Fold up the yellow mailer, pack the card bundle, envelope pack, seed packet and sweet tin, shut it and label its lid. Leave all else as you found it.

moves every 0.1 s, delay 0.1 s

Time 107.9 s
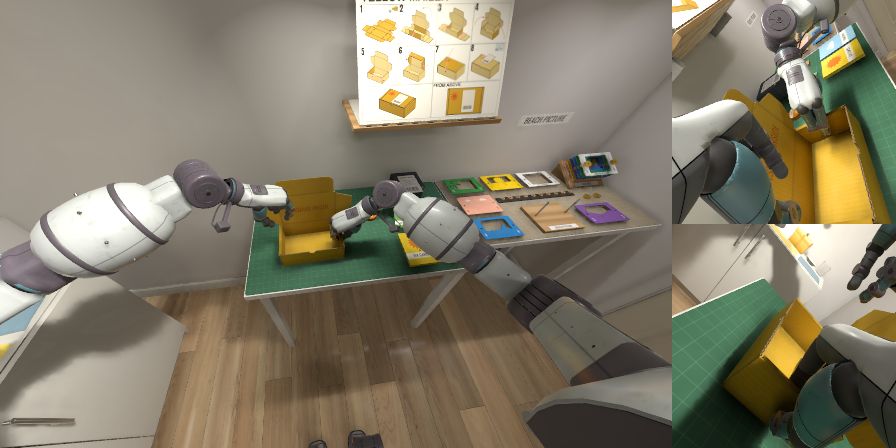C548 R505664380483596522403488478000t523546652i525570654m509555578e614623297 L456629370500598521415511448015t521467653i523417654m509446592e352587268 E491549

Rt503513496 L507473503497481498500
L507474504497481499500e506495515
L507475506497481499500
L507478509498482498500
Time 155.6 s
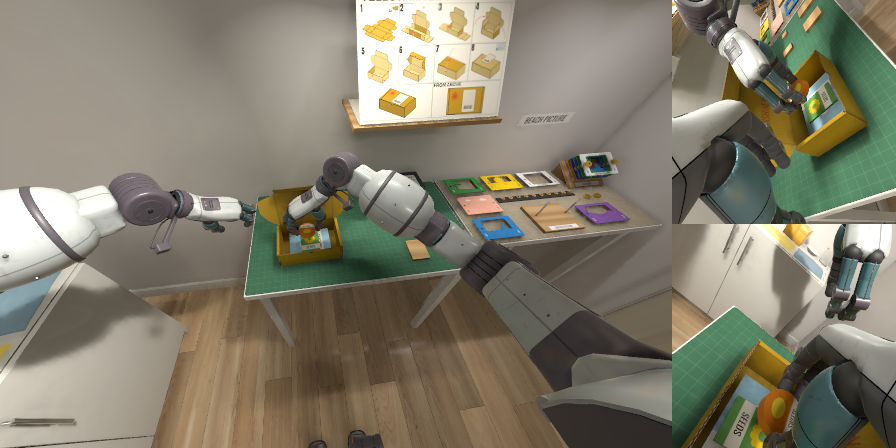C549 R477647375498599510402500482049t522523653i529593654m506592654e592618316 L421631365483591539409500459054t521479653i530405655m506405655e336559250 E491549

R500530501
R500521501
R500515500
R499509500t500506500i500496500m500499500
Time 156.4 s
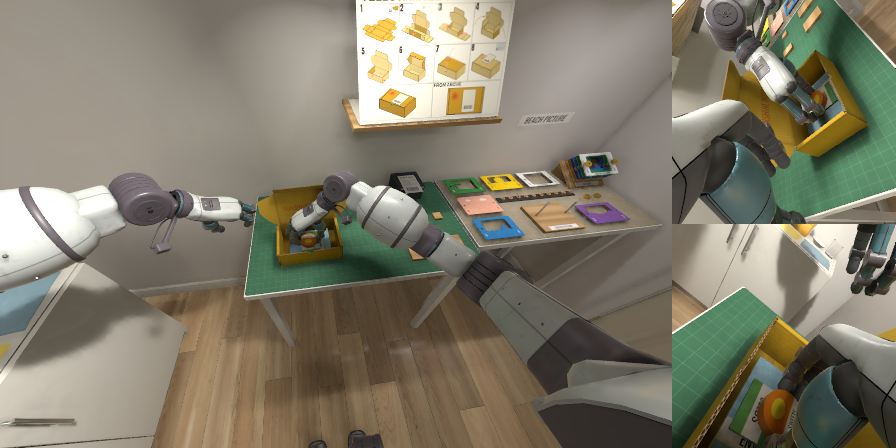C549 R476662376498599510402500482051t521522653i529594654m506592654e590623312 L421631365483591539409500459054t521479653i530405655m506405655e336559250 E491549

Ri500501500
Rt500495500i500505500m500505500
Rt500495500i500506500m500506500
hold
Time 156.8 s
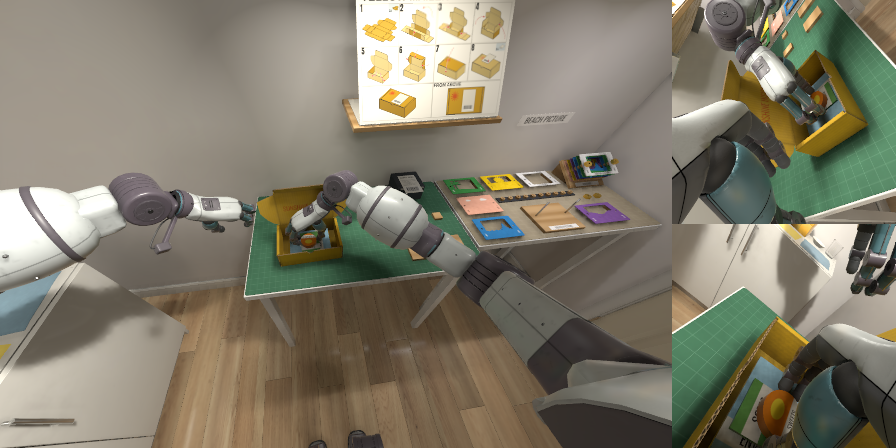C549 R476662376498599510402500482055t521520653i530596654m506595654e590623312 L421632365483591539409500459054t521479653i530405655m506405655e336559250 E491549

Ri500501500
Rm500501500
hold
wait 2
R504477500t500504500i500497500m500496500
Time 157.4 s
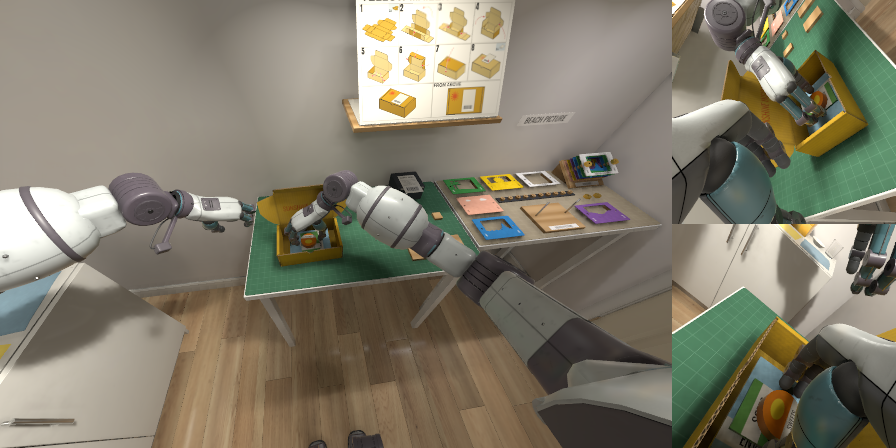C549 R476662376498599510402500482064t521516653i530600654m506600654e590623312 L421632365483591539409500459054t521479653i530405655m506405655e336559250 E491549

R509456500501499500500t500505500i500495500m500495500
R517451502503496501500t500501500i501500500m500499500 L500499501502503500500
R526465502504494502500t500504500i500498500m500499500 L499501501504506501500
R534478505508493504500t500501500m500498500 L498502503506509501500
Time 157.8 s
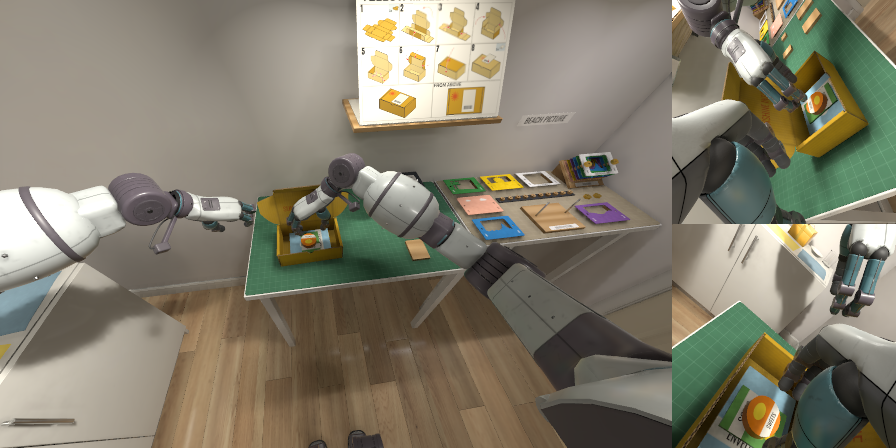C549 R482646376497599513402499479058t521519653i530598654m506597654e594618315 L421632366484590541408501462054t521479653i530405655m506405655e336559250 E491549

R538488506512492505500t500502500m500499500 L497502505509513501500e498497495
R540495506513491506500t500507499i500495499m500497499 L496503506511515501500
R540495507514490506500t500501500i500499500m500499500 L495503507511515501500
R540496507515490506500t500499500 L495504507511515501500
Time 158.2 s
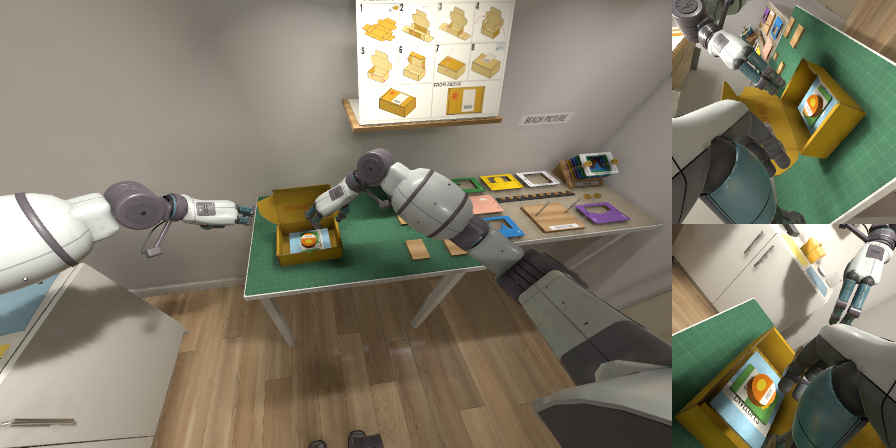C549 R499640379485594532407497465049t521524653i530593654m506594654e613615306 L420632369493582557402503483054t521479653i530405655m506405655e335559247 E491549

R540497507515491506500 L495503507512516501500
R540498507514491506500 L496503507512516501500
R539497507514490506500 L496503508511516501500
R535497509513490507500 L497504509510516501500
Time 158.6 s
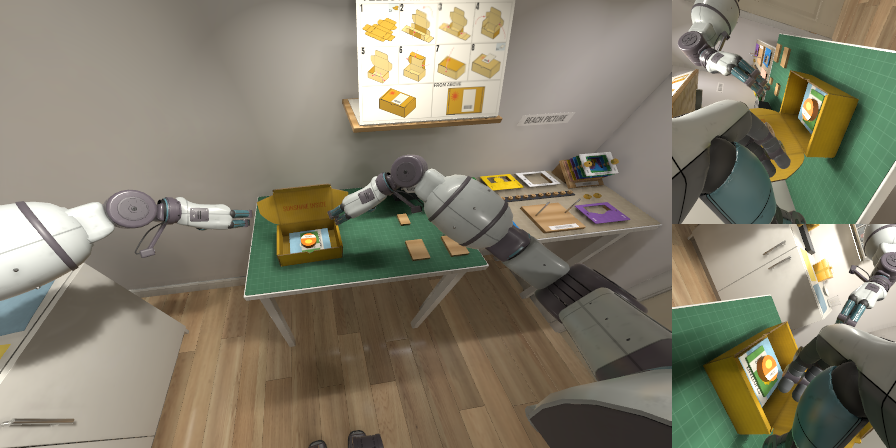C549 R515638383471583548413498451053t521522653i530595654m506594654e628613295 L419633372507572569400503507054t521479653i530405655m506405655e336564245 E491549

R529498512512490508500 L499505511509516500500
R517499517509488509500 L503505514507517497500
R506499522507487510500 L507504518505517495500
R496498527505486510500 L511505521503517494500e516522529
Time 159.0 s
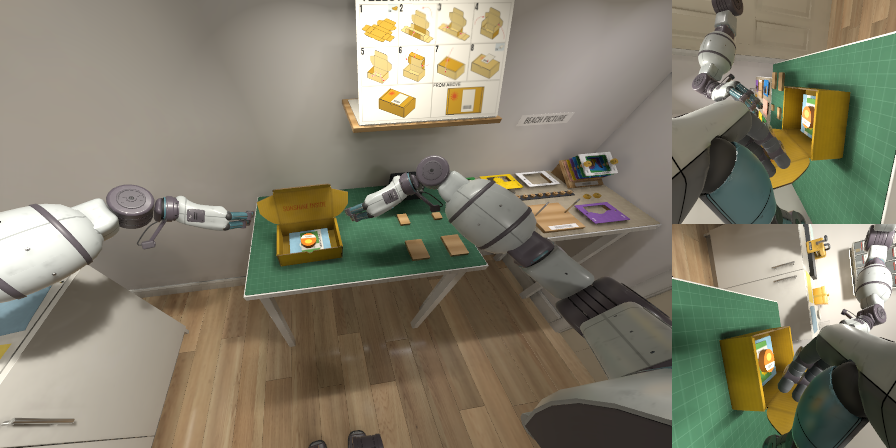C548 R523636389455572553421495439053t521521653i530595654m506594654e631613291 L420634377524564573404504528054t521479653i530405655m506405655e338571248 E491549

R491498529503485511500 L513505522502517494500e519520533
R488497529503485511500 L513504523502517493500
R489499526503486510500 L513505521501515493500
R493499516502491506500 L509503513500509496500
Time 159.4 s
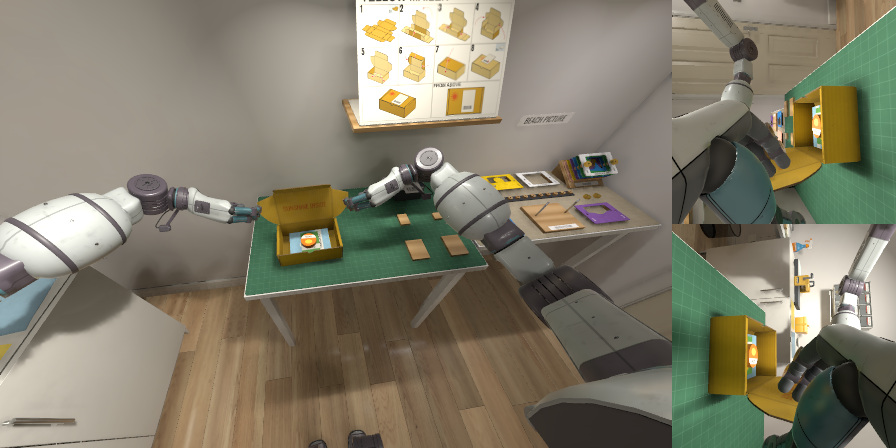C549 R518635400433560544438487423053t521521653i530595654m506594654e619617299 L426635386548558566415512552054t521479653i530405655m506405655e346581261 E491549

R497499506 L503500504500503499500
hold
hold
hold
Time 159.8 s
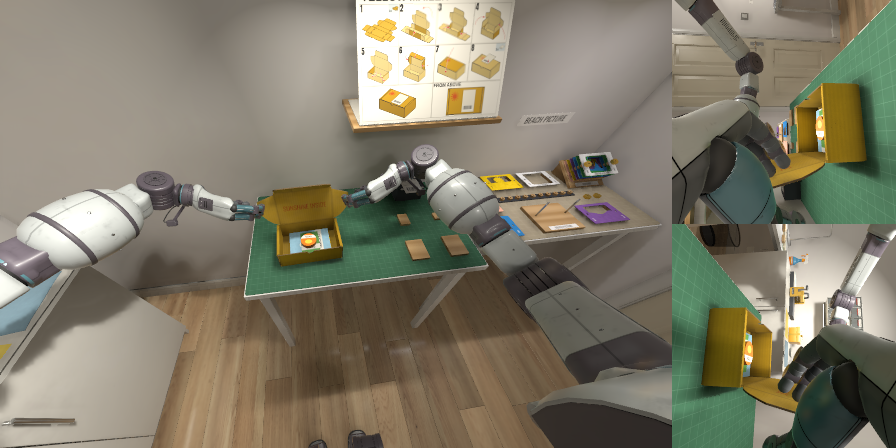C549 R517635403428557541443486419053t521521653i530595654m506594654e612618305 L428636388553557563419514556054t521479653i530405655m506405655e350584267 E491549

hold
L500502502
R500501501
L500500500
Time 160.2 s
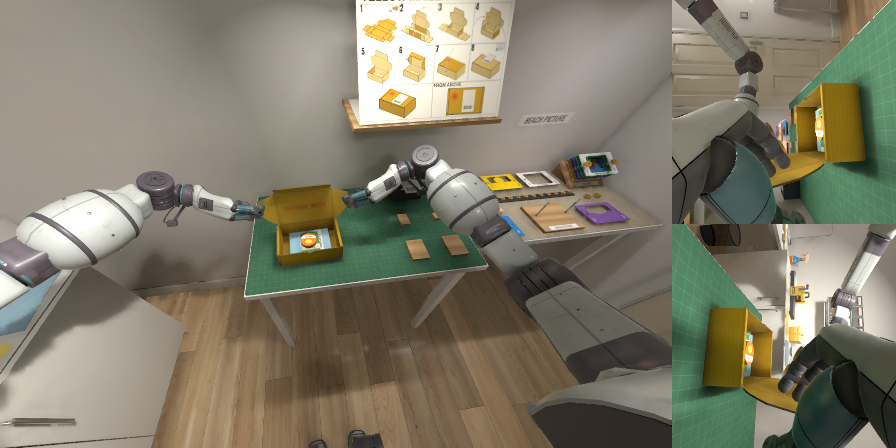C549 R517635403429557541442486419053t521521653i530595654m506594654e613617304 L428636388553557563418514556054t521479653i530405655m506405655e350584266 E491549

hold
hold
hold
R489501498 L512501502e505511502
R477502496499500500500e493503504 L523502503e510518505
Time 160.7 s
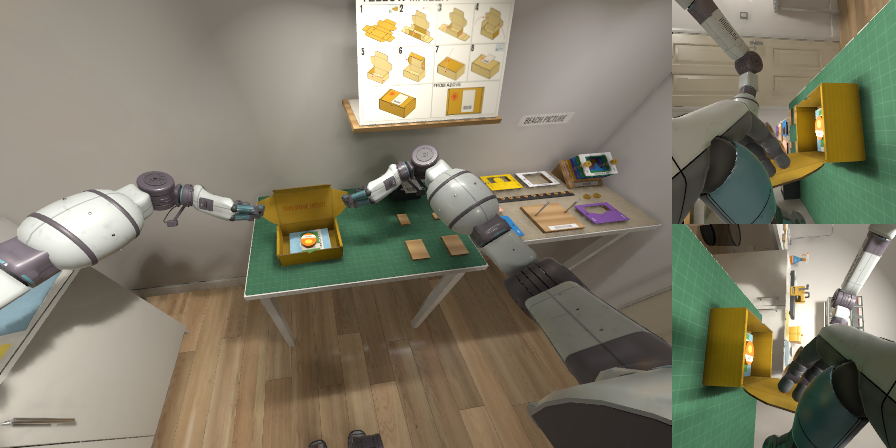C549 R517635403429557541442486419053t521521653i530595654m506594654e612618304 L428636388553557563418514556054t521479653i530405655m506405655e350584267 E491549

R471503494 L529503503499500500500
R474501495499500500500t500501500i500499500m500498500 L526501504499500500500t500498500i500502500m500502500
R482501494499501499500t500505500i500495500m500495500 L519500500499499500500t500494500i500505500m500505500
R492500493500502499500t500508500i500492500m500492500 L510500496499498501500t500491500i500509500m500509500
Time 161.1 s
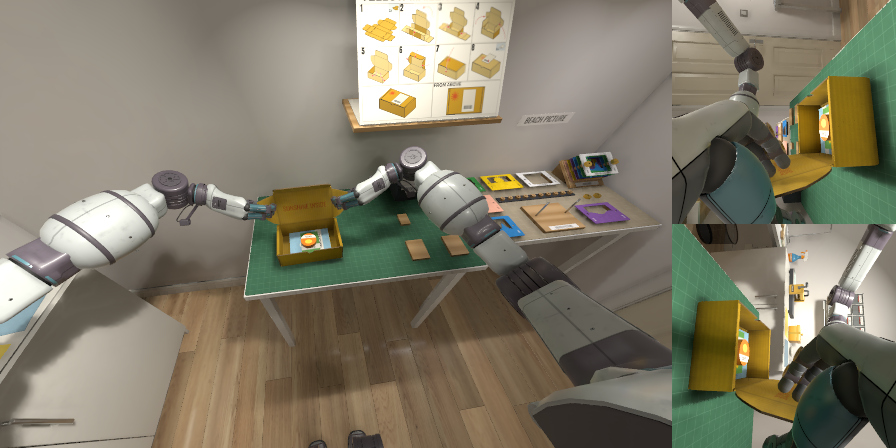C549 R507636401429557540443485420052t521522653i530595654m506594654e609619305 L439637389553558562418514556053t521479653i530406655m506405655e354589269 E491549

R501498492500502499500t500510500i500490500m500495500 L502498493499498502500t500490500i500505500m500505500
R505498492500503498500t500504500i500495500m500495500 L499498492499497502500t500495500i500505500m500505500
R504498492500505497500t500505500i500495500m500493500 L500499492499496502500t500495500i500505500m500505500
R501499492500506497500t500506500i500496500m500495500 L502499492499494503500t500501500i500505500m500505500
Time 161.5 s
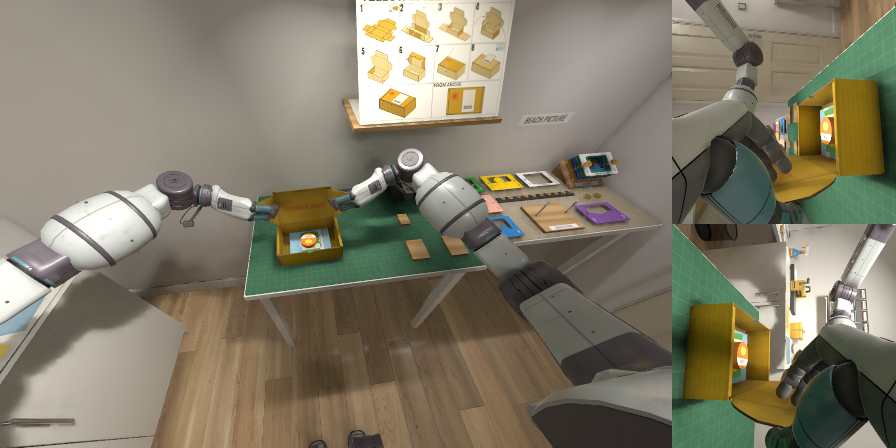C549 R506636398433560543438487422035t521530653i530585654m506586654e612620302 L441637387548560564416513552035t522469654i530414655m506414655e351588267 E491549

R499499492501507496500t500499500i500496500m500495500 L504499492499493504500i500505500m500505500
R498499490501508496500i500496500m500499500 L505498491500492504500i500505500m500505500e490487491
R497498490501509497500i500496500 L506498491500491503500i500505500m500505500
R498498490501509497500i500496500m500501500e514496491 L506498491500491503500i500506500m500500499
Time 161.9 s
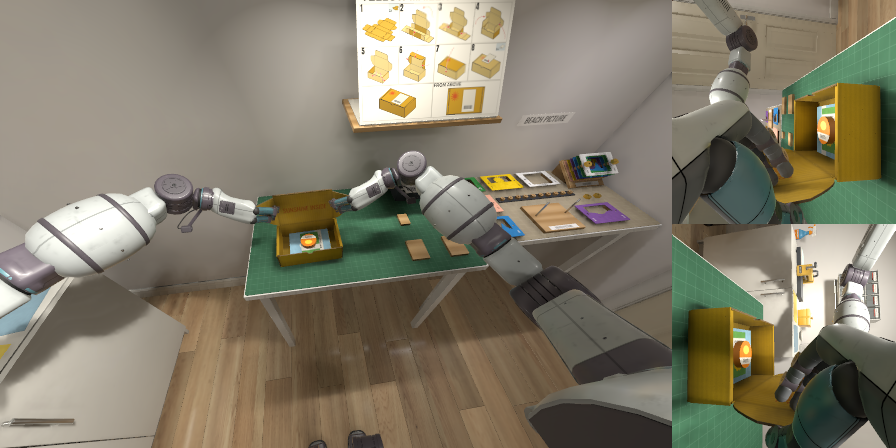C549 R506635394441563551430491429031t521529653i530580654m506581654e617619298 L442636384538563568410509542031t522471654i530421655m506420655e348583262 E491549

R497499490501510497500i500495500 L506499492500490504500i500506500m500498500
R496500490502511497500i500495500 L508500492500489504500i500506500
R495502489502512497500i500495500 L509502491501488503500i500506499
R495501489502512498500i500495500 L509501491501488503500i500506500
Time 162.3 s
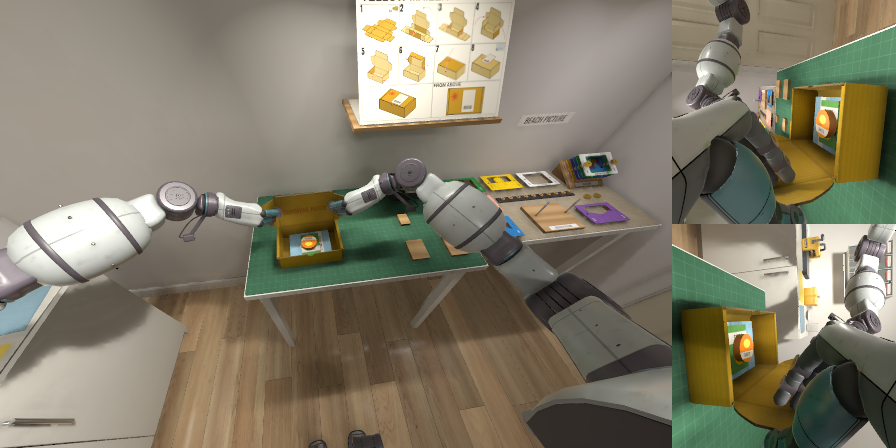C549 R505635391451564559421495439031t522527653i529574655m506581654e622618295 L443637381525565572405504530030t522473654i530427655m506419654e345579261 E491549

R495501490502511498500i500495500 L508501492501489502500i500505500e495478503
R495501492502511499500i500495500 L508501494501490502500i500505500e496480505
R495502493502510500500i500495500 L508502494501490501500t500491499i500502499m500502499e498491502
R495503493502509500500t500506499i500499499m500499500 L508503494502491501500t500486498i500504498m500504499e500507497
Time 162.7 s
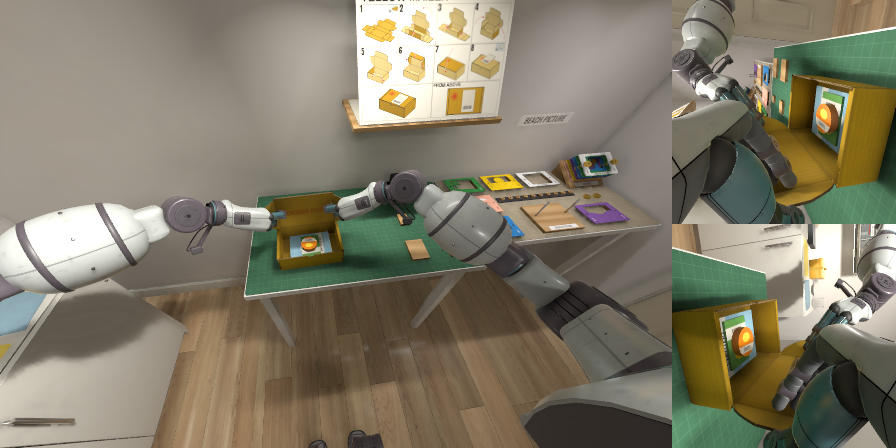C549 R504636387465564569410499455028t521526654i529568655m506581654e625620289 L446637378509564576401500512027t522474654i530434655m506419655e343570261 E491549

R496503493502509500500t501512498i500497498m500497499 L508503495502491500500t501481496i500506497m500505498e503523491
R495505492502511501500t501516497i500495497m500496499 L508504495502490500500e506536487
R494504492503512501500t502515498i500494498m500496499 L508504495503488500500t501489497i500505498m500504499e509543485
R493505491503513501500t501511498i500495498m500496499 L508505494504487500500
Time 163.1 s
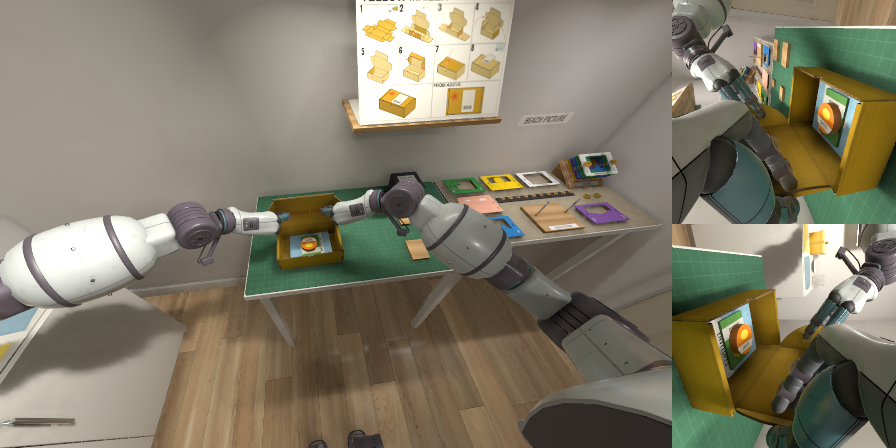C549 R503637385474562574406500467017t521534652i529564653m506579654e625623286 L448638376500562578400500500009t522460651i530440652m506423653e344578258 E491549

R494504491504513501500t501509498i500496499m500497499 L507505494504487500500t501493499m500503500
R494506492504511502500i500496499m500497499 L507506495504488499500i499504499
R495507493504510503500t501507499i500496500 L506508496505490499500t502492499m500502500
R495509493504508503500t501508498i500496499m500498500 L506509496506491499500t502492498i500506499m500502500
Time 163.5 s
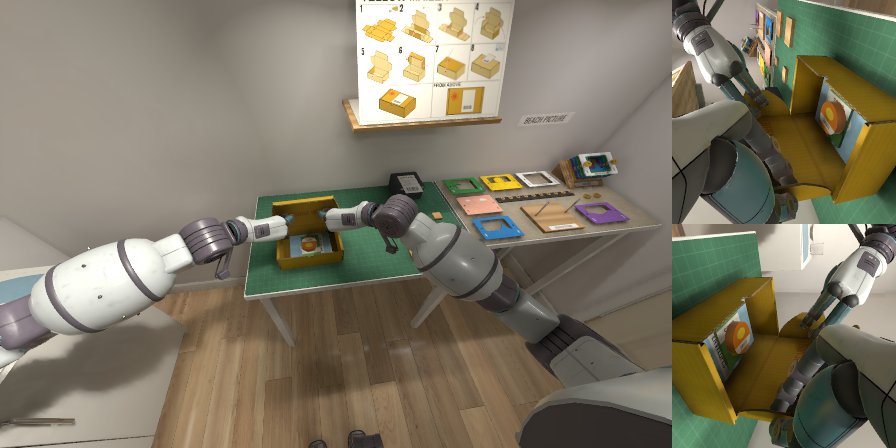C549 R501638381486558580401499483006t522540651i530560652m506575653e619633277 L451639373487558580402501482005t521459651i530440652m506427653e348595252 E491549

R495510494505507503500i500496499m500498500 L505511496506492499500t502491498m500502500
R497512494506505503500t502509498i500495498m500497500 L504512496507494499500t502490498i500507498m500502500
R499513493508503502500 L502513494509497500500m500502500
R501514493510501502500t502509498i499494498 L501514493510499501500t503489497i499508497m500502500
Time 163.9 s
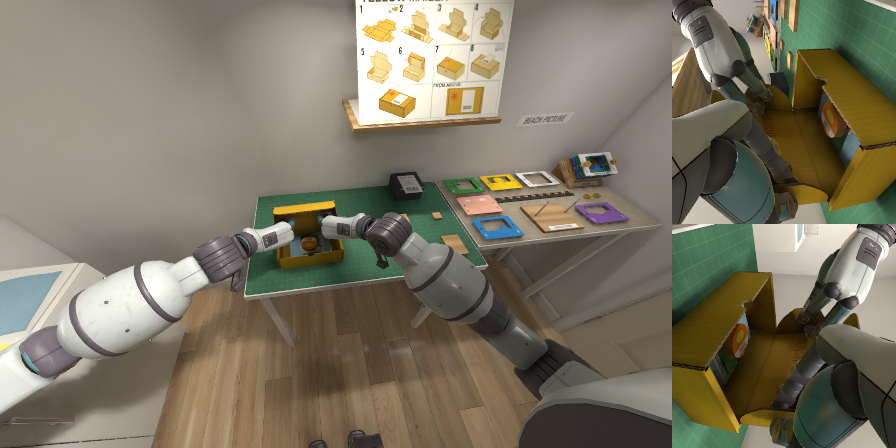C548 R499641379491551585400494493004t521541651i530559653m506572652e613641267 L453642371479552583404505473003t521459652i530441653m506429653e354609245 E491549

R501515493510500502500i499493498m500499500 L501515493510500502500m500502500
R501516494510499502500t502509498m500499500 L501515494510500502500t503489497i499509497
R501516495510499502500t503510498 L501515496510500502500
R501516496510500502500i500493497m500498500 L500515497511500502500
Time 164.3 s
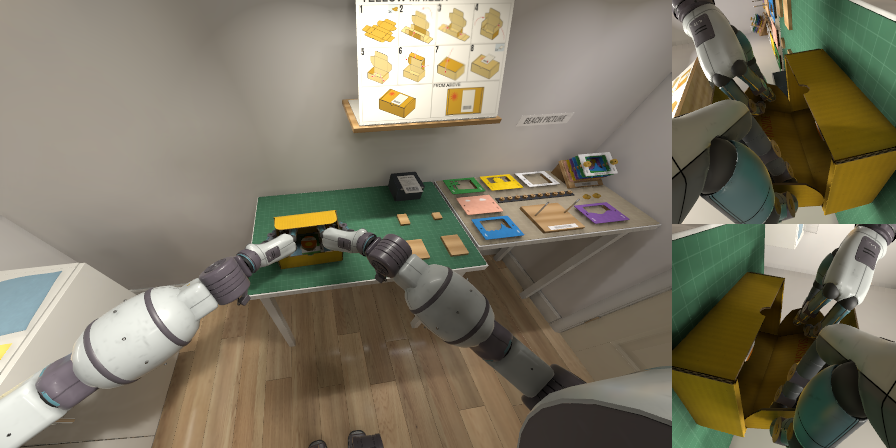C548 R500646375489536592401492492003t520541652i530558653m506570652e614645254 L454647368479537590404508474002t521459652i529441654m506432653e361622232 E491549

R500516496510500501500t503511497i499492497 L499515497511499502500
R500513497508500501500 L499513496508499502500e519523476
Le510511488
hold
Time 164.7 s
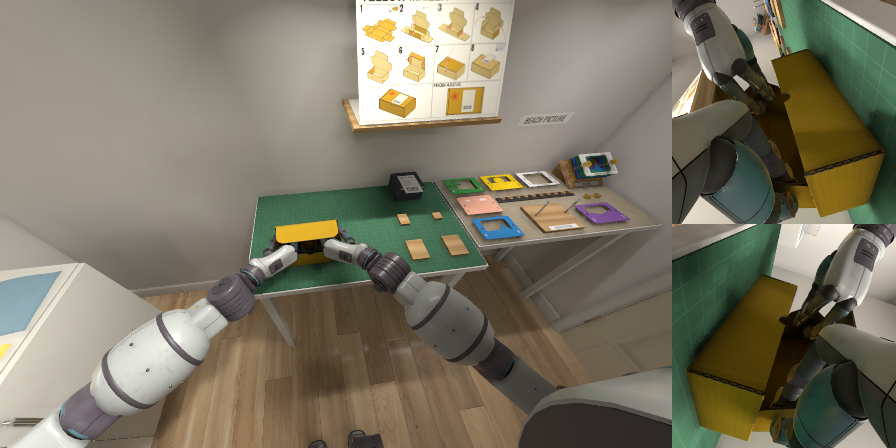C548 R500649373488525596401490490002t520541652i529559654m506568652e614646247 L454650366478525594404510475002t521459652i529441654m506432653e367630223 E491549

Rt504511497
hold
R500503501
Rt502506499i500495498
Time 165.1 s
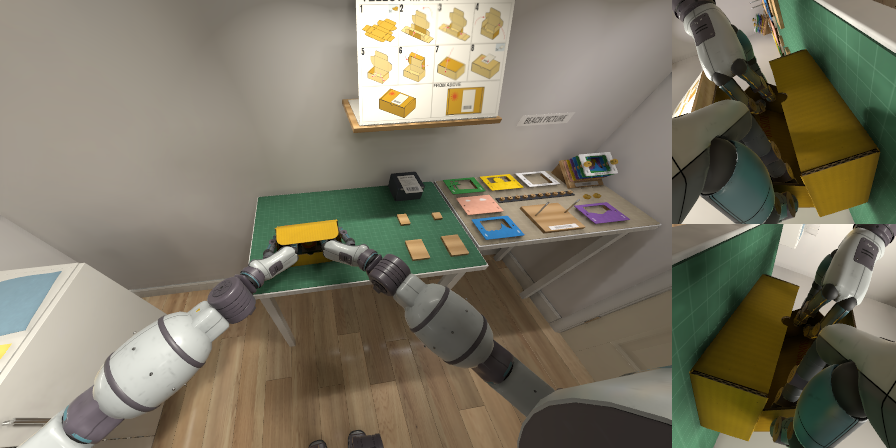C549 R500650373488524596401490490002t520541652i529559653m506568652e613647247 L454651366478524594404509475002t521459652i529441654m506432653e368631222 E491549

Rt500501500i500499500
Rt500499500i500501500m500501500
hold
Rt501500499i500502500m500502500
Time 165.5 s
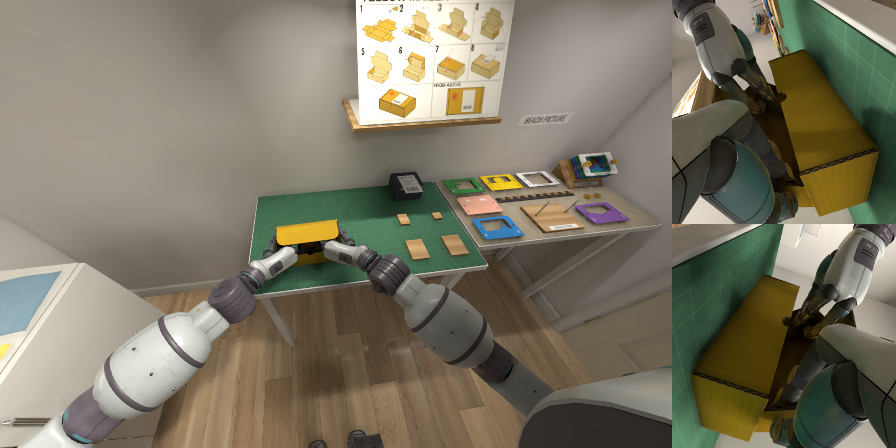C549 R500650373488524596401490490004t520539652i529559653m506568652e613647247 L454651366478524594404509475002t521459652i529441654m506432653e368631222 E491549

Rt501500500i500506502m500502500
Rt501497499i500504499m500505500
Rt501494500i500514500m500506501
Rt501495501i501510499m500506502
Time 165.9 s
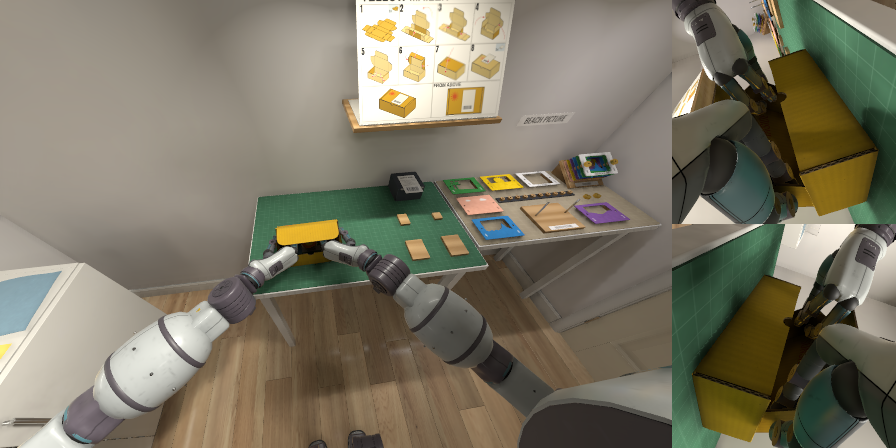C549 R500650374488524596401491491009t520537652i529560653m506573652e613647247 L454651366478524594404509475002t520458652i529441654m506432653e368631222 E491549

Rt501498501i501516501
Rt501501501i501510502m500502501
Rt500503500
R500500498t500502500i500503500m500502500
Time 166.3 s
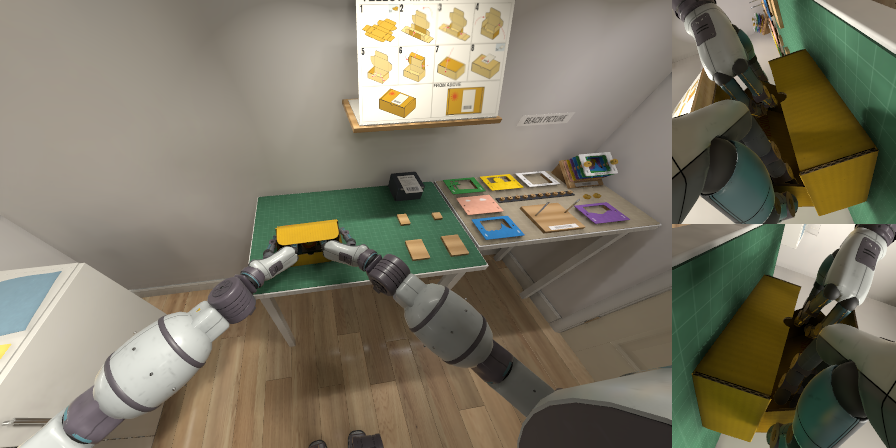C549 R500650374488524596401491490023t521534653i530577654m506577654e613647247 L454651366478524594404509475002t520458652i529441654m506432653e368631222 E491549

R500500493t500502500i500501500
R503500484i500502500m500502500
R507501473
R515501469499501500500t500497500i500504500m500504500
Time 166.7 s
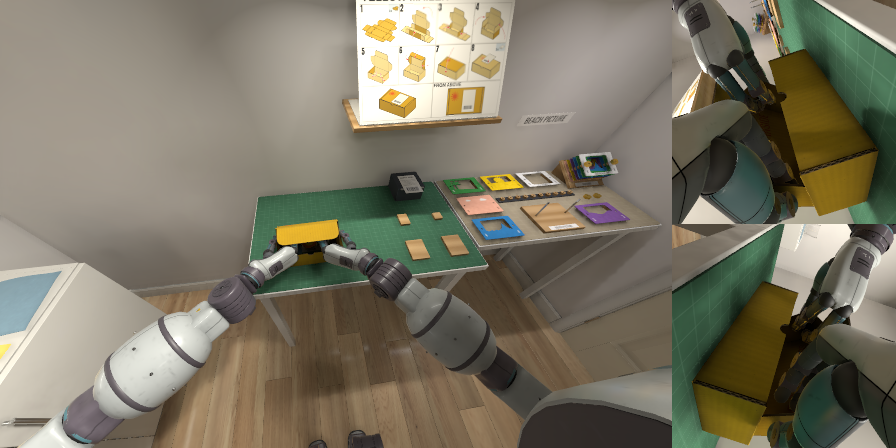C549 R501650369488524596401491490023t521536653i530579655m506579654e614647244 L454651366478524594404509475002t520458652i529441654m506432653e368631222 E491549

R527500474498503501500t500493500i500507500m500507500
R537499484496505502500t500497500i500503500m500503500
R542498496493507504500t500496500i500504500m500504500 Lt504488498i500510496m500502500
R537495508491509505500t500494500i500505500m500506500
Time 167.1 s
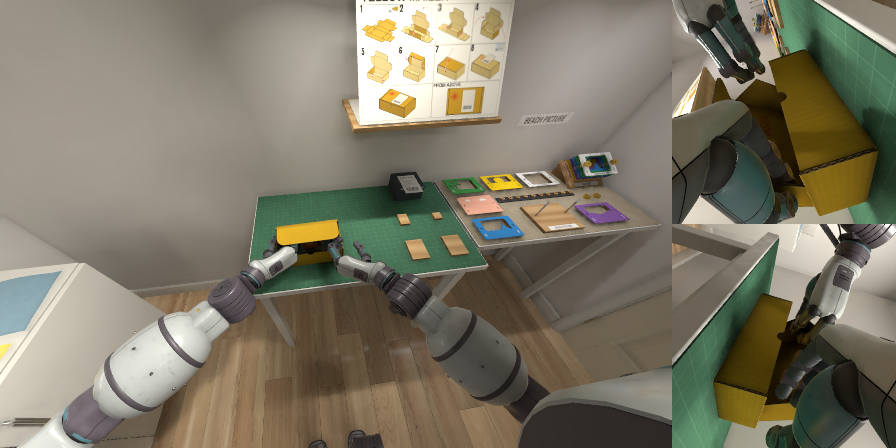C549 R513650359492529595401488496033t521531653i530585655m506585654e621643230 L454651366478524594404509475002t521458652i529441654m506432653e368631222 E491549

R524492519489511505500t500491500i500509500m500509500e481513495
R512489525488513505500t500492500m500507500e463524503
R507487527487514506500m500504500e456526512
R506486528487514506500e455524518
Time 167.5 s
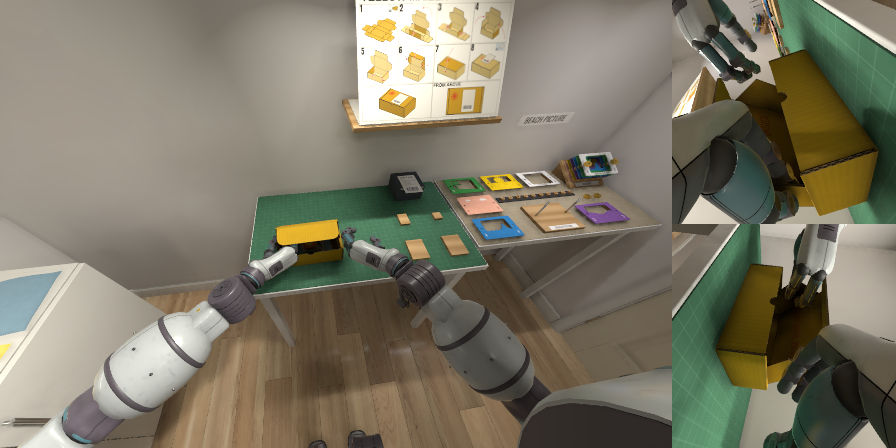C549 R524646368506546589403480517051t521522653i530594655m506594654e612649229 L454651366478524594404509475000t521458653i530441654m506434653e368631222 E491549

R505487526487513506500e455522523
R502484523487513506500e453519525
R498483517487513506500e451517526
R493481511487513506500
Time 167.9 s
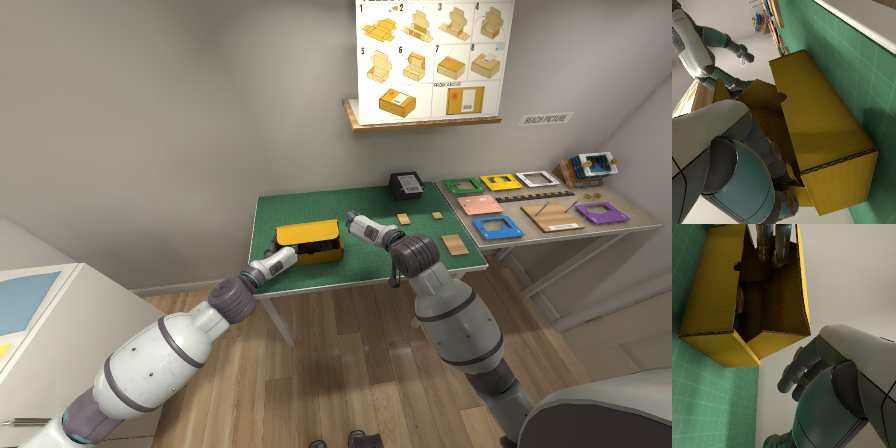C549 R525641376515561578409477535052t521522653i530594655m506594654e598655237 L454651366478524594404509475000t521458653i530441654m506434653e368631222 E491549

R489481505487513506500
R487477502488513506500e452507531
R486478501487513505500e464501537
R486479501487513505500e476495543
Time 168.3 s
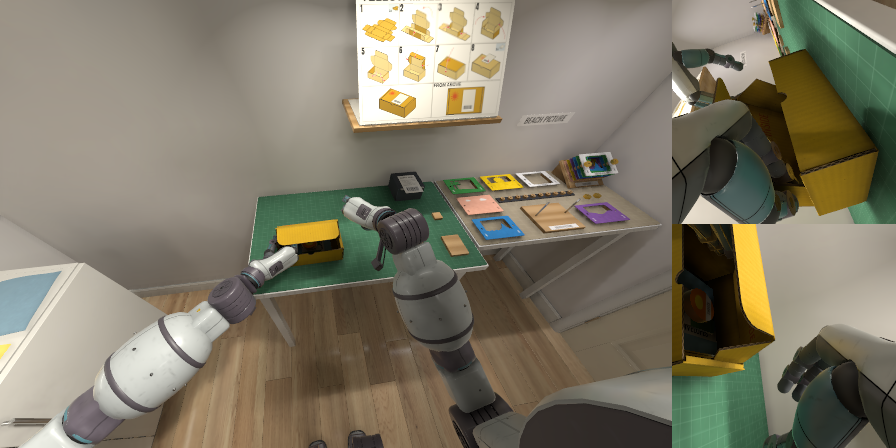C549 R521633377522576562420478556052t521522653i530594655m506594654e578660248 L454651366478524594404509475000t521458653i530441654m506434653e368631222 E491549

R486478502487513506500e482491545
R486480501487513506500t500502500e484489545
R484482500487513506500t501506500i500497500m500499500e485488543
R481488498487513506500t500502500i500499500e485488539
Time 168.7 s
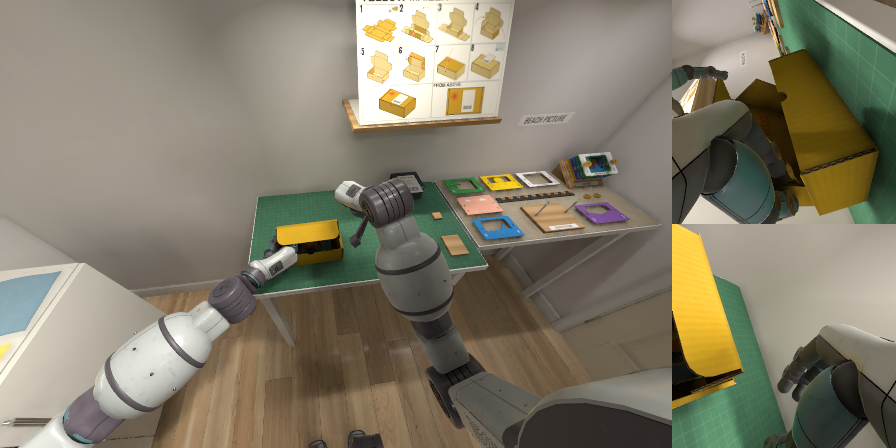C549 R516626377525588542434484573051t521523653i530594655m506594654e570657267 L454651366478524594404509475000t521458653i530441654m506434653e368631222 E491549

R478492497487512506500t500502500i500498500e484488534
R476496495487512506500t500498500i500501500m500499500e484489530
R475499494487512506500i500500501e483489526
R474501493487513506500i500501500e483489523
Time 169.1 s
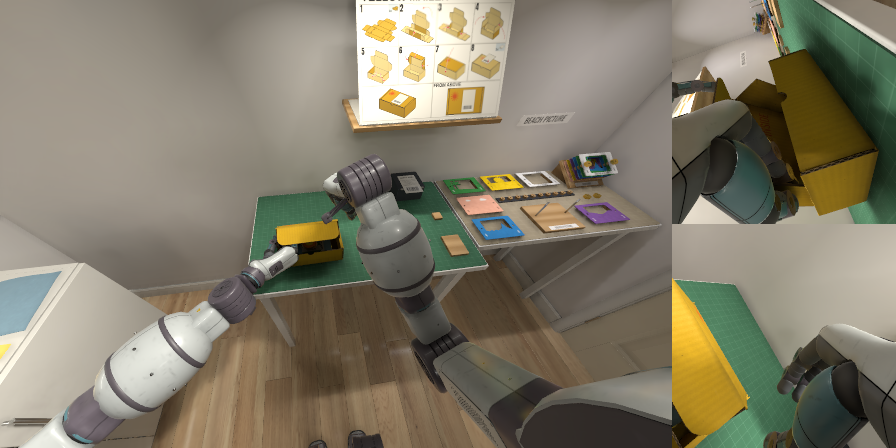C549 R505623374521596517452495587048t521524653i530593655m506593654e561650284 L454651366478524594404509475000t521458653i530441654m506434653e368631222 E491549

R474500493488513506500i500499500e483489522 Lt505488497i499511496
R475501493488512506500e483490520
R475503493487511506500e483491517
R476506495488511506500e486491514
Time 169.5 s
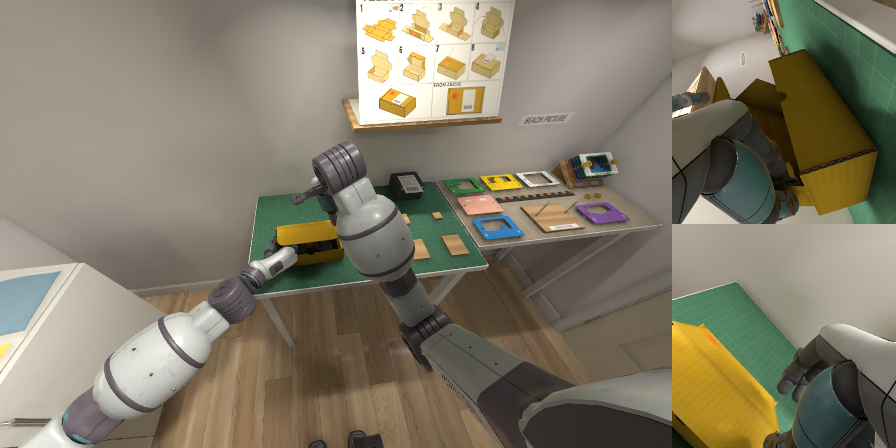C549 R495624370515599498466507594048t521524653i530592655m506593654e556647290 L454651366478524594404509475000t521458653i531441654m506434653e368631222 E491549

R478511497490510505500e496492512
R480517497491509504500e505493510
R482520498492508504500e506495507
R486518499494507504500e503498503 Lt502494498i499506497
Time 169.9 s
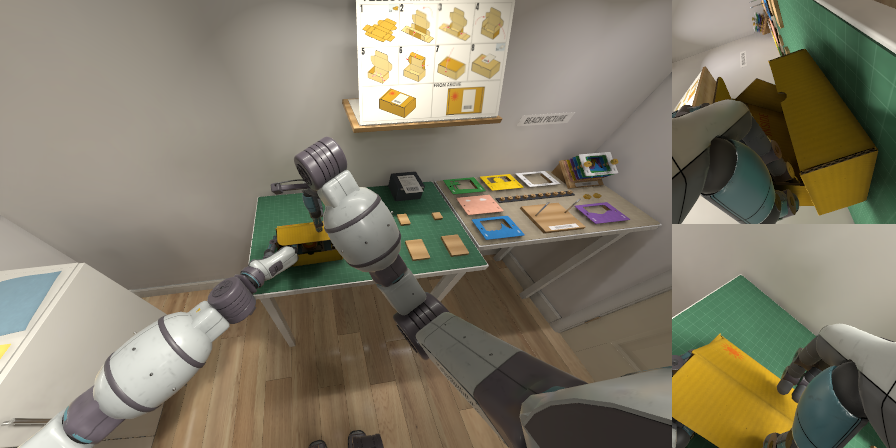C549 R486629368507598482480520596048t521524653i530592655m506593654e553644296 L454651366478524594404509475000t522458653i531441654m506434653e368631222 E491549

R493510499 Lt500499500i500501500
Lt500501500i500499500m500499500
hold
L500501501t501501500i500499500m500498500
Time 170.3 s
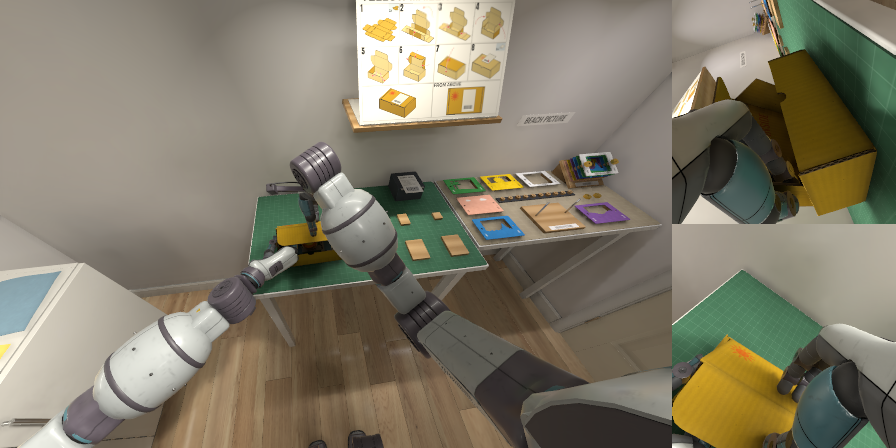C549 R483633367504597478483523596048t521523653i530592655m506593654e554643296 L454651366478525594404509475003t521460653i531439654m506433653e368631222 E491549

Li500499500m500498500
Lt501504499i500494500m500495500
Lt500508500i500485502m500491501
Lt500506500i500484502
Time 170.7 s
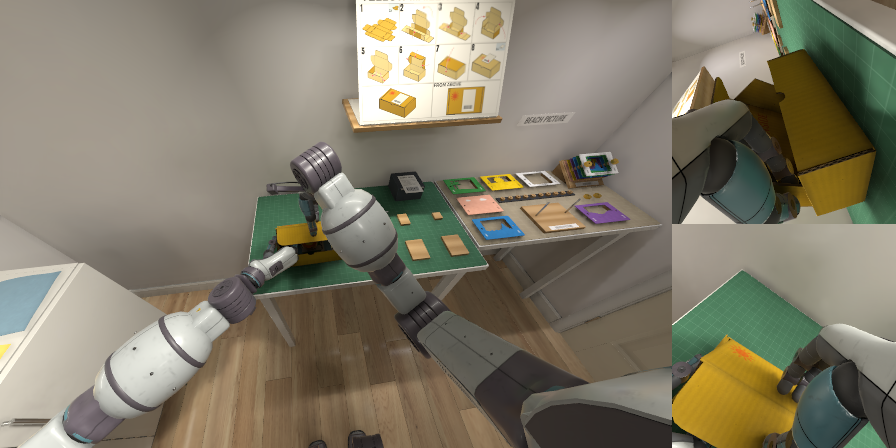C549 R483633367504597478483523596048t521523653i530592655m506593654e554643296 L454651366478525594404509475009t522462653i531436654m506429653e368631222 E491549

Lt500502500i499489500m500495501
R500501500499500500500 Lt500498500m500498501
Lt500497500
Lt500497500
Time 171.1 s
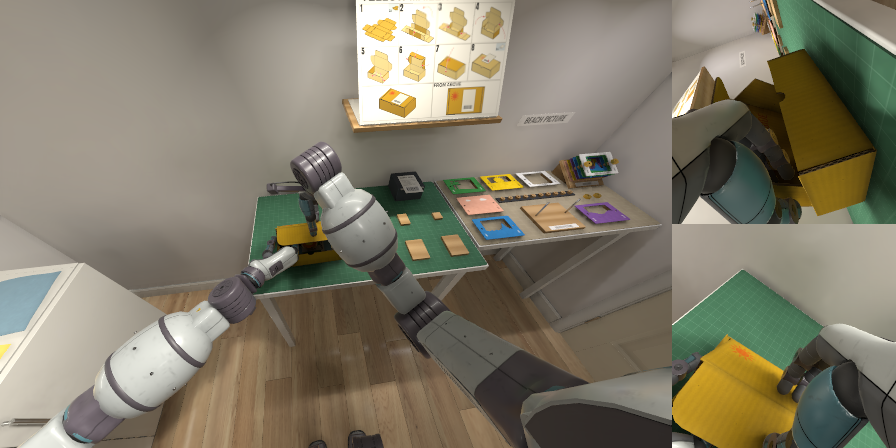C549 R483633367504597477483523596048t521524653i530592655m506593654e554643296 L454651366478525594404509475023t522465653i530422655m506422654e368631222 E491549

hold
R500500500t500501501 L501500497i500499500m500499500
L502500490
L503500480t500502500i500498500m500498500
L502501468
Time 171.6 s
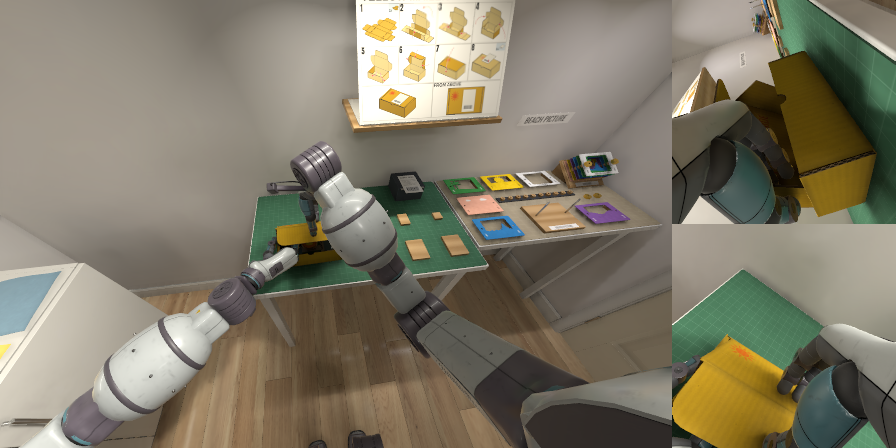C549 R483633367504597477483524596048t521524654i530592655m506593654e554643296 L455651365478525594404509475021t522463653i530421654m506421654e368631220 E491549

L494500463499500500500t500503500i500497500m500497500
L477499467497500499500t500506500i500494500m500494500
Rt500500499 L464498478494500498500t500503500i500498500m500497500
L460497491491500498500
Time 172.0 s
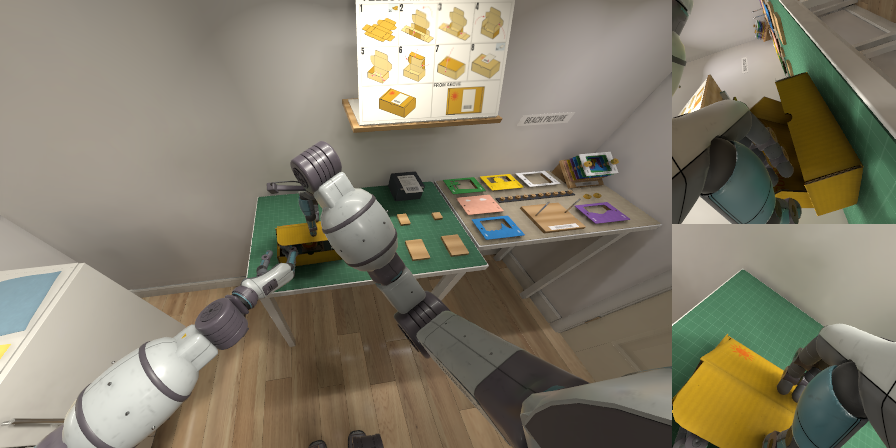C549 R483633367503597477483523596047t522524654i530592655m506593654e554643297 L451651351478527594404509475028t522466653i530417654m506418654e364627208 E491549

L467495505488500497500t500499500i500501500
Rt500499500 L477494518486500497500e468455536
Rm500499500 L485493525486500497500e476463542
L488493526485500497500e482468541
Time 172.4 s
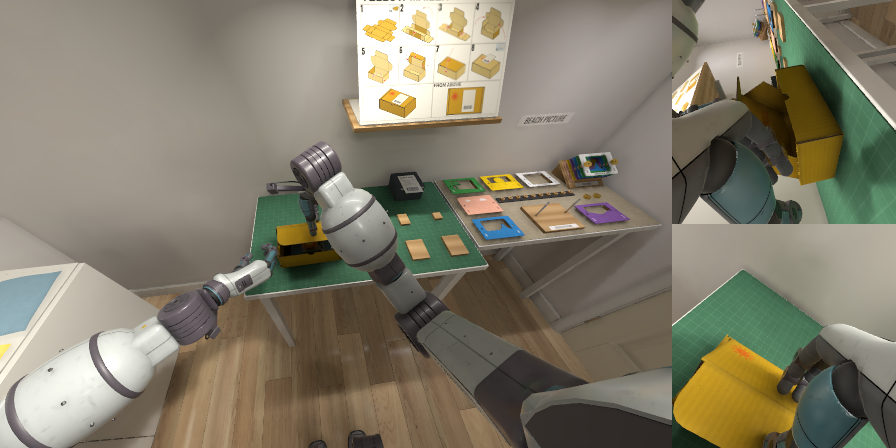C549 R483633367504597477483523596048t522524653i530592655m506593654e554643297 L438650351479542588404509473030t522468653i530417654m506417654e349609213 E491549

R500501500500500500500 L488494525485501497500e487471539
L488491527485501497500e490473537
L489493529484500496500e495477538
L491493531482500496500e500485539
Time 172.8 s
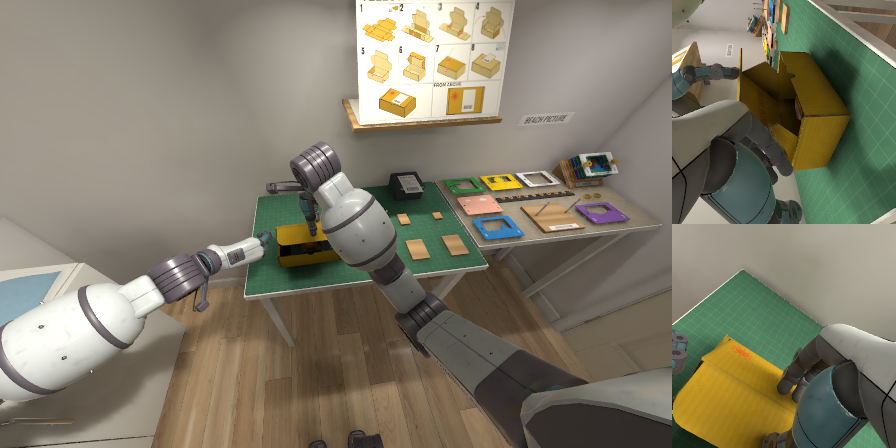C549 R483633367504597477483523596048t522524653i530592655m506592654e554643297 L432647362482560578404507472030t522467653i530417654m506417654e343597229 E491549

L499494533481500496500e508496542
L508497533480500495500e514503547
L517498534480500495500
L522501533480500495500
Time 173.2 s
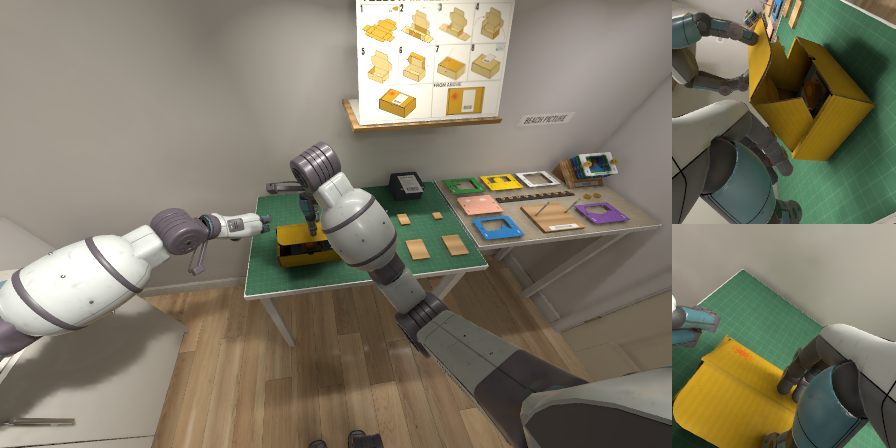C549 R483633367504597477483523596048t522524653i530592655m506592654e554643297 L432646375486579559405505471030t522467653i530417654m506417654e346594247 E491549

Rm500501501 L525500534480500495500
L525501533481500496500
L527503532481500496500
L530505529482500496500
